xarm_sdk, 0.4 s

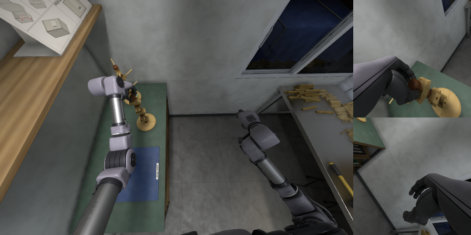R 419 -435 350, 19 -39 -90, 98 6 18, 43, tips 15 18 124, 23 76 125, 5 76 125, -11 40 66, -27 38 59. L 695 161 383, 0 1 -100, -85 53 1, 24, tips 14 -27 124, 22 -67 125, 5 -65 125, -12 -42 57, -28 -39 52. Base. Camera 221 -13 964, 43 -9 -90, -21 -98 0
right.set_servo_cartesian([418.8, -434.6, 349.8, 169.0, 23.0, 89.3])
right.set_gripper_position(383)
right.move_thumb(15.0, 17.6, 124.1)
right.move_index(23.1, 76.2, 125.2)
right.move_middle(5.0, 75.5, 125.1)
right.move_ring(-11.3, 39.7, 65.6)
right.move_little(-27.1, 37.9, 59.2)
left.set_servo_cartesian([694.7, 161.3, 382.6, 179.7, 0.7, -122.3])
left.set_gripper_position(212)
left.move_thumb(13.7, -26.7, 124.0)
left.move_index(22.2, -66.6, 125.4)
left.move_middle(5.0, -64.9, 124.7)
left.move_ring(-11.6, -41.5, 56.8)
left.move_little(-27.6, -39.4, 51.8)
base.move(0.0, 0.0, 0.0)

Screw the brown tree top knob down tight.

right.set_servo_cartesian([418.3, -435.0, 349.9, 169.0, 23.0, 89.3])
right.move_thumb(14.9, 17.7, 124.1)
right.move_index(23.4, 75.8, 124.9)
right.move_ring(-11.5, 40.5, 64.9)
right.move_little(-27.4, 37.8, 59.3)
left.set_servo_cartesian([693.6, 160.4, 378.6, 180.0, 0.1, -161.3])
left.set_gripper_position(80)
left.move_thumb(17.7, -52.8, 115.0)
left.move_index(21.2, -50.6, 120.4)
left.move_middle(5.0, -53.9, 120.8)
left.move_ring(-11.6, -42.5, 55.8)
left.move_little(-27.4, -39.6, 51.4)
